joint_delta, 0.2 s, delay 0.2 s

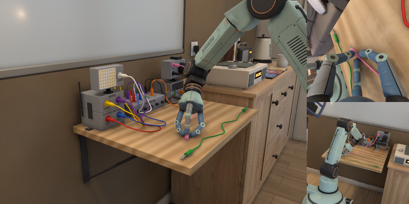R joints 11 17 107 40 75 34, 398 78 15, -26 65 -71, 27 -66 -70, 15, tips 0 -17 147, 14 4 145, -14 4 145. Torso joints 22. Base. Camera 17 776 348, 58 -77 -28, -80 -60 0

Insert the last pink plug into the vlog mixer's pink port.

R498501504501495498485t500500500i487496493m514496493 B500500500
